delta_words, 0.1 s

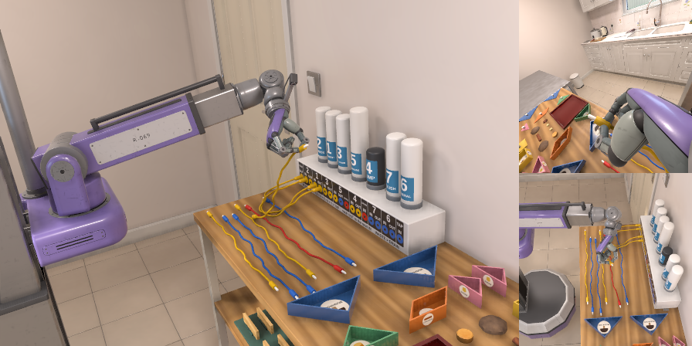R 58 437 1165, 63 63 -45, -68 17 -71, 0, tips 18 36 105, 19 56 103, 7 32 70, -8 29 65, -17 31 57. Base. Camera 767, -4 38 92, 99 11 0

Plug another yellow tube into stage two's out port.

R left 3 up 75 tipnear 5 ccw 4 tipright 8t504527476i506477479m500500501r500500499l500500501 B500500500
